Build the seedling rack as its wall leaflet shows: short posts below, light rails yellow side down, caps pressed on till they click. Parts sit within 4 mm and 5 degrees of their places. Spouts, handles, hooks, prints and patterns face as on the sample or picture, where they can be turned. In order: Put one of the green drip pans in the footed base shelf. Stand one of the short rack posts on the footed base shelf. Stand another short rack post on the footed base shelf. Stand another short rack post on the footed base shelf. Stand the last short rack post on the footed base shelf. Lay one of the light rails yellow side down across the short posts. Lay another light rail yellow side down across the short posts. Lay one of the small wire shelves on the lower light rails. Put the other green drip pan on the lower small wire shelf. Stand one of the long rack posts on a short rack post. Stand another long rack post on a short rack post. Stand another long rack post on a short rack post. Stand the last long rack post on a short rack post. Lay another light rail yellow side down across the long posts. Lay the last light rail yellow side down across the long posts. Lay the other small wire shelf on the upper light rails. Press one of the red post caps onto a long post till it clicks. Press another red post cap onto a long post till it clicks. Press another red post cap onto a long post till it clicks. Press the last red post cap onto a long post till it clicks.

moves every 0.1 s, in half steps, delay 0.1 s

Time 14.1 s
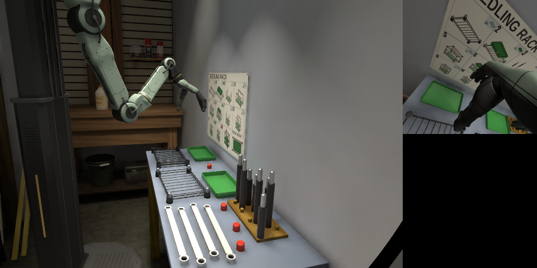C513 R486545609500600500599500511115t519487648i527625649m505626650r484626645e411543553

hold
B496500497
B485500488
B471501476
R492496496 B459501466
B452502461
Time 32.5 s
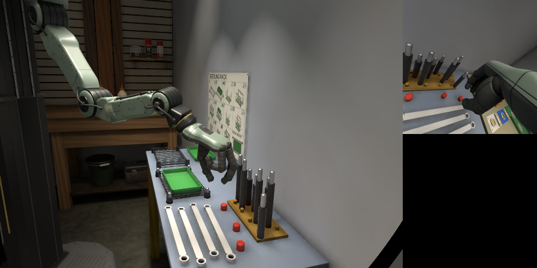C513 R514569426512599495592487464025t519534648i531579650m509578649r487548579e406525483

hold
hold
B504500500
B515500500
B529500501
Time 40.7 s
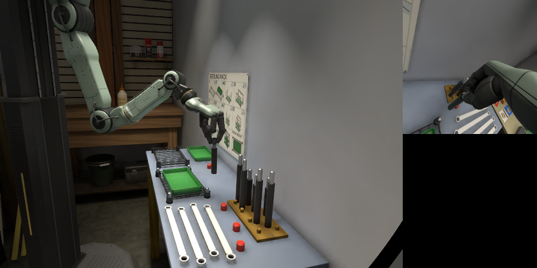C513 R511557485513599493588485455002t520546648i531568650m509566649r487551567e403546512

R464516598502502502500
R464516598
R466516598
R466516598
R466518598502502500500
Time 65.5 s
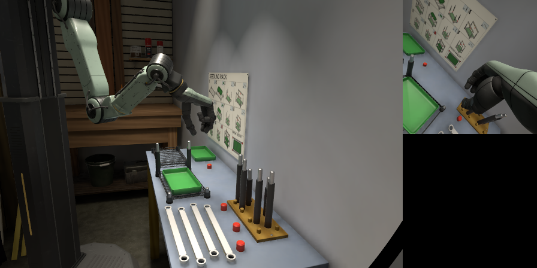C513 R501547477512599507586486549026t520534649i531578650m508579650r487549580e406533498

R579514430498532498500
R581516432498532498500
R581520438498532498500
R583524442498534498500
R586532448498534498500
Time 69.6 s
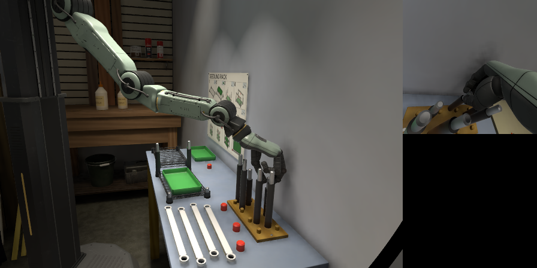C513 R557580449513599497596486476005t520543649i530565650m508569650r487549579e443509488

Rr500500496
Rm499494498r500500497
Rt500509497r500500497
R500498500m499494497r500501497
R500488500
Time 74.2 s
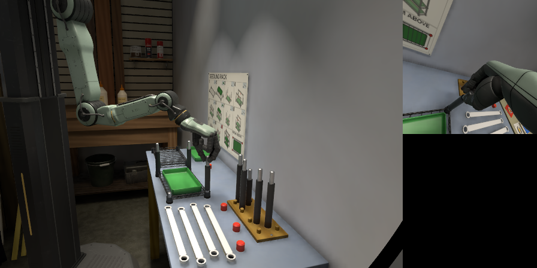C513 R507576486513599495596487476003t520545648i531564650m508569649r486552567e389539515

Rt499513496
hold
R498506500
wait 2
R498504500t499509497m499492496
R498500500t499504499i500499500m500497499
Rt500499500i500501500m501500500
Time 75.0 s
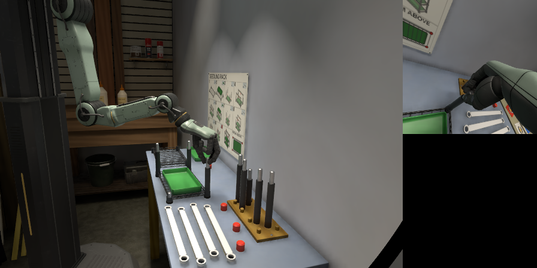C513 R507577485512599495596487476002t520545648i530564649m508569649r486552567e388539515

Rm500501500
R500500502t500499500i500501500m500501500
Rt500499500i500501500
R500498500t500498500i500503500m500502500
Rt500497500i500503500
R500498500t500498500i500503500m500502500
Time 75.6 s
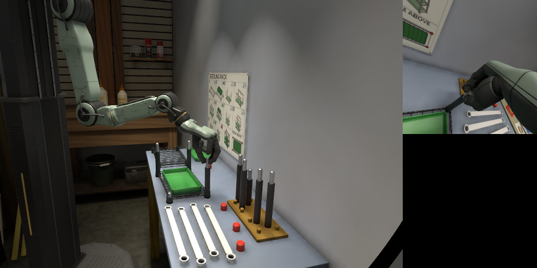C513 R507577486512599495596487476008t520542648i531567649m508572650r486552567e388539515

R500498500t500500499i500501500m500501500
Rt500499500i500503500m500499500r500498505
Rm500499500r500499506
R500498500t499497501i500505501m500501500r500499506
R500486500t499494501i500507501m500506500r500499507
R500470500t500494501i500507501
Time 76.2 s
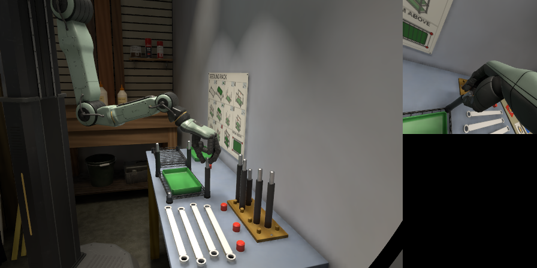C513 R507577486512599495596487476013t520540648i531572649m508573650r487550573e388539515

R502452498500498500500t500495500r500499505
R506438494500494502500i500502500
R515434487500490502500
R525440479500488502500
R539450468502486504500
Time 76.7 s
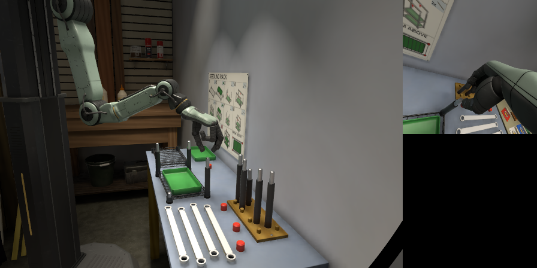C513 R508563484512599496597487480026t519534649i531579650m508578650r487549580e394538513

R550460460502482504500
R558474453500478504500
R564490453500476504500
R566504457502476502500
R566518463502476502500
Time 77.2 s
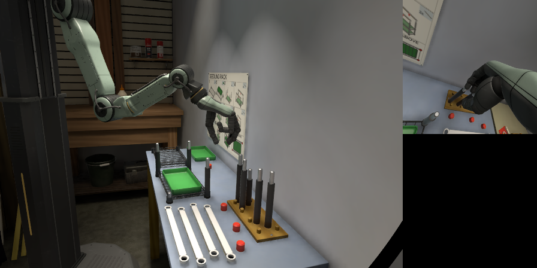C513 R522554474509600498600491499026t519533649i531579650m508578650r487549580e414531502

R563532471500478502500
R559542479500478502500
R553552488500480502500
R548554494498484500500
R536544498498488500500
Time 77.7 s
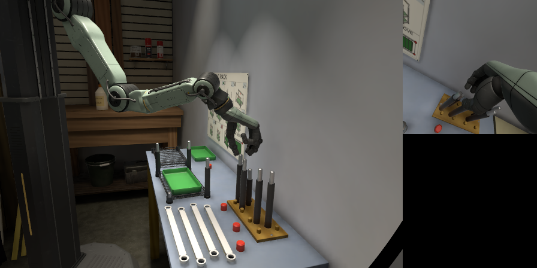C513 R539563466505600501598495520026t519533649i531579650m508578650r487549580e431519492

R524530501500492500500
R510516502500496498500
R502506502500498498500
hold
hold
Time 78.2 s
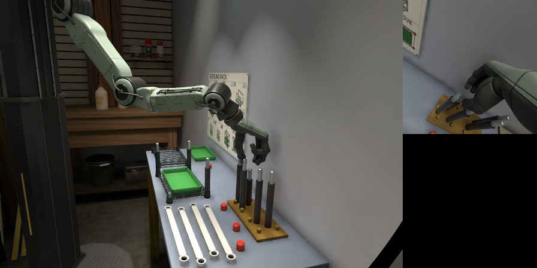C513 R545570466505600502596495527026t519533649i531579650m508578650r487549580e437514489

hold
hold
R500512500t500502500i500498500m500498500
R500524500t500503499
R500532500t501508499i500496499m500496499r500500498
R500534500t500501500i500499500m500499500r500499500
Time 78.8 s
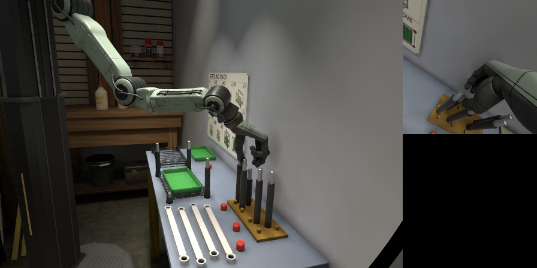C513 R545573466505600502596495527023t520535649i531577650m508577650r487549580e437514489

R500530500t500503499i500498499m500498499r500500499
R500522500t499497500i500501500m500501500r500500501
R500510500
Rt500498501
R500500500t500499501
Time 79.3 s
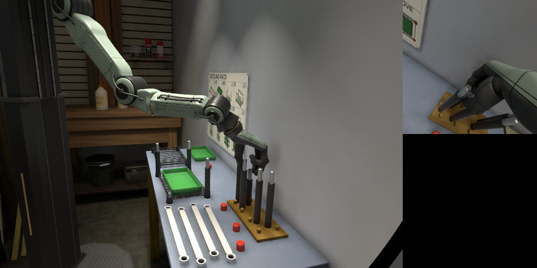C513 R545580466505600502596495527020t519537648i531576649m508576649r487549579e437514489

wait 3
Rt500504500i500498500m500497500
Rt500505500i500496500m500496500
Rt500505500m500496500
Rt500505500i500496500m500496500
Rt500505500i500496500m500496500
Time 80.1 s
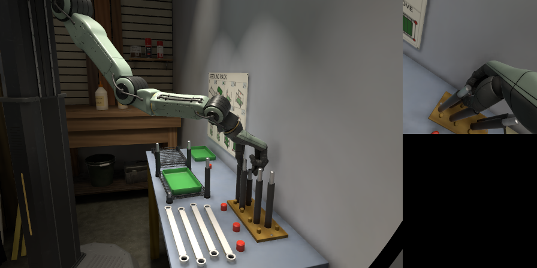C513 R545580466505600502596495527014t520540649i531573650m508573649r487549580e437514489

Rt500505500i500496500m500496500
Rt500505500i500496500m500496500
Rt500501499i499500500m500499500
Rt500507498i499498499m500498499r500500499
Rt501513495i499495498m500495497r500500496
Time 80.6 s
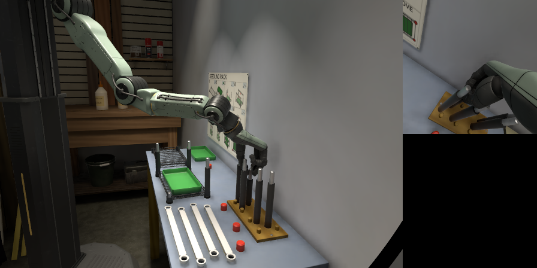C513 R545580466505600502596495527006t520544649i531570650m508569650r487549580e437514489

Rt502516495i499493498m499494497
Rr500500496
Rt501514495i499492497m499493497r500500497
Rr500500497
Rr500501497
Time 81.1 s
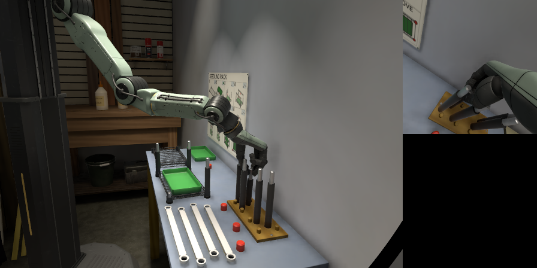C513 R545580466505600502596495527003t520547648i531569650m507568649r487549574e437514489

Rr500501497
hold
R500492500r500501497
R500480500
R500466502
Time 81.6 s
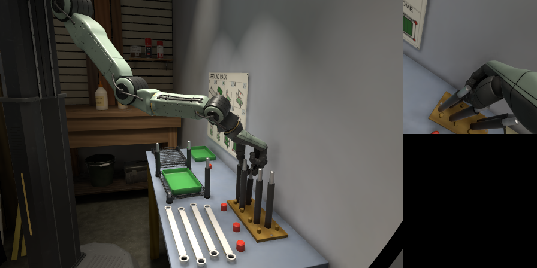C513 R545580466505600502596495527002t520547648i531569649m507567649r487550571e437514489

R500450502r500501498
R500432500
R502412498500500498500
R502398498502500496500
R502392498502500496500
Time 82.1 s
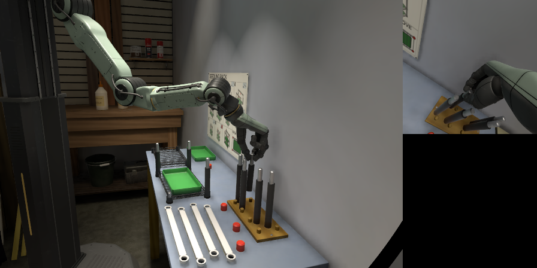C513 R545566466506600501596494527001t520548648i531569649m507567649r487551567e436514489

R500392498502500496500
R496394496502500496500
R488406497
R476424495502500500500t500511496
R464448494
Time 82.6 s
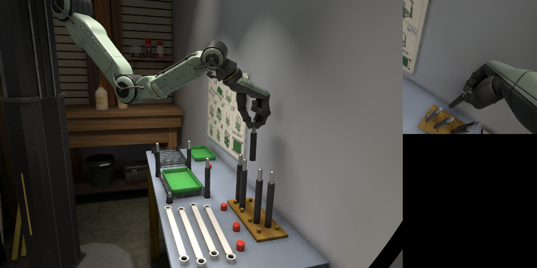C513 R544535465510599502596489527001t520548648i532569650m507567649r487551567e438512487

R454472492
R438496493500500502500t501513496i498494498
R422516496500500504500
R410534502
R408548504500500504500
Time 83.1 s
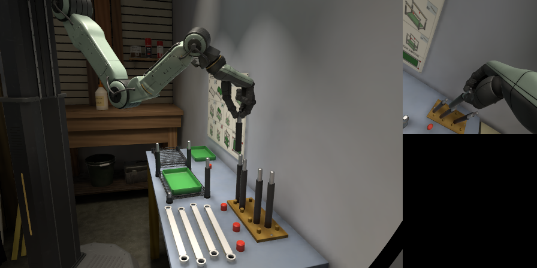C513 R529530464510599502596490527001t520548648i531569650m507567649r487551567e431518487

R408558506
R410562508500498504500
R412564510500498504500
R412566508500500504500
R412566510498500504500
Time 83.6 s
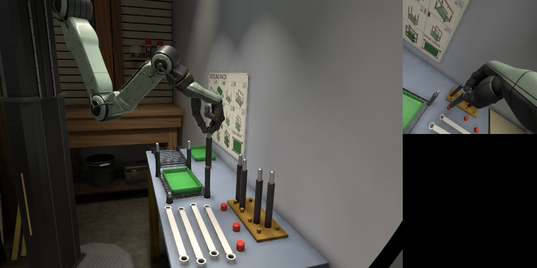C513 R504544466508600502596492527001t520548648i531570650m507567649r487551567e410531495

R414566510
R420562508500500504500
R426558507
R438548507
R456534504
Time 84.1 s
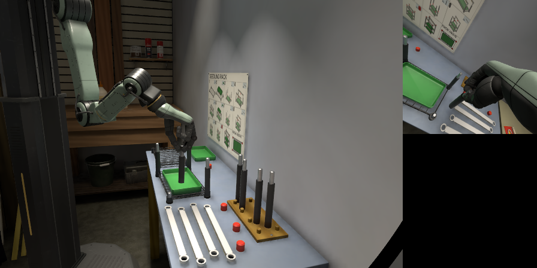C513 R481562468506600501596494527001t520548648i531570650m507567649r487551567e390538506

R476518503
R492508500
hold
hold
hold
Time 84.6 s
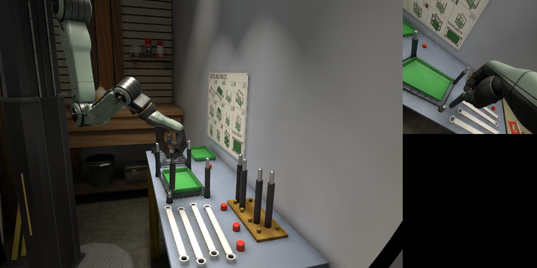C513 R475567469505600502596494527001t520548648i531570650m507567649r487551567e385539510

hold
hold
hold
R488508509500500498500
R479518515502500494500
R477522517504500494500
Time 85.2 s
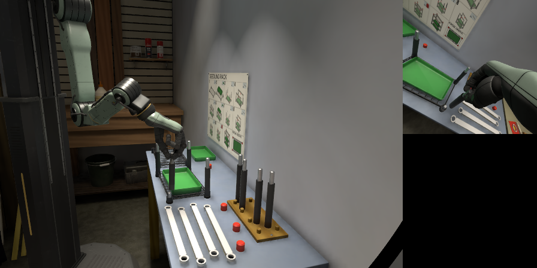C513 R474568470506600502596494527001t520548648i531570650m507567649r487551567e384539511

R481522513502500496500
R488524507
R498522502
R502520500
R500518500
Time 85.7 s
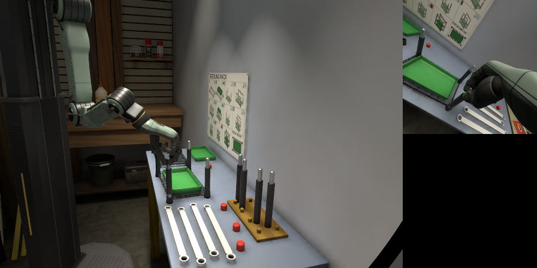C513 R471574472509600503596490527001t520548648i531570650m507567649r487551567e378540516

R500520500
R500522500
hold
R500508500500500500500
hold
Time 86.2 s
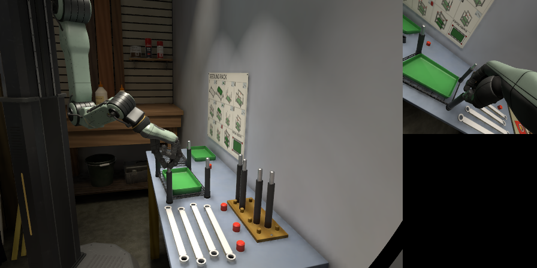C513 R471577472510599503596490527001t520549648i531570650m507567649r487551567e378539517

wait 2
R500504500t500506498i499496499m500498499
R500500500t500499500i500499500m500499500
Ri500501500m500501500
Rt500499500
R498500500i500501500m500501500
R498498500t500499500i500501500m500502500
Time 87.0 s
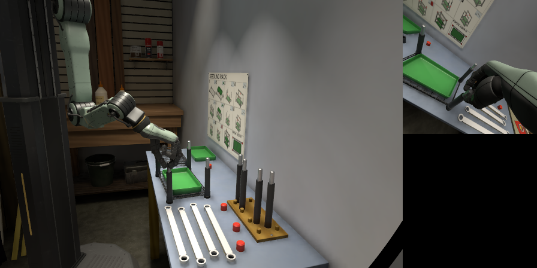C513 R471577472509600503596490527004t520547648i532572650m507568649r487551567e378540517

R500498500t500497500i499503500m500504500
Ri499503499m500504500
R500498500m500504500
Rm500501500
Rt500497500i500499500r500498505
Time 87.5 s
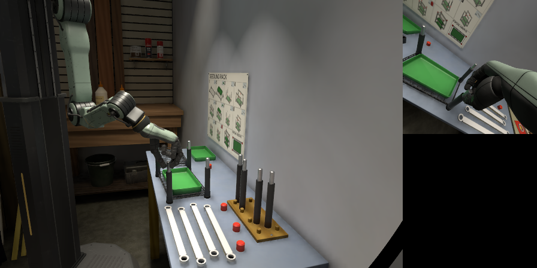C513 R471577472509600503596490527011t520544648i531575650m507572649r487551567e378540517

Ri500498500m501499500r500499506
R500496500t500494501i500500501m501502501r500499506
R500482500t500492501i500504501m501506501r500499507
R502468500t500492500i500505500m500507500r500499506
R504458500t500495500i500503500m500505500r500499505
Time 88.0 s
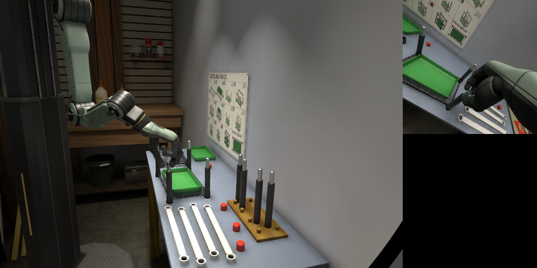C513 R471575472509600503596490527018t520538649i531576650m508575650r487549575e378540516

R508458496
R517474485
R531496475500502502500
R546520462500502504500
R560538451
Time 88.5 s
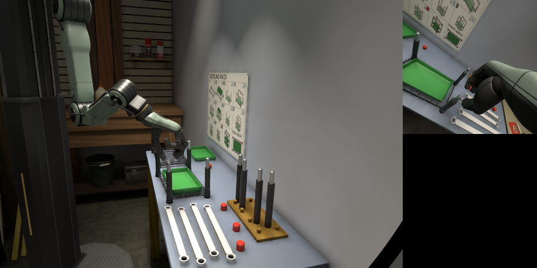C513 R475568469509600503596491526027t519533649i531579650m508579650r487548579e383539512

R566552445498502502500
R566560445498504502500
R568562445498504502500
R568560445
R562556449496502500500
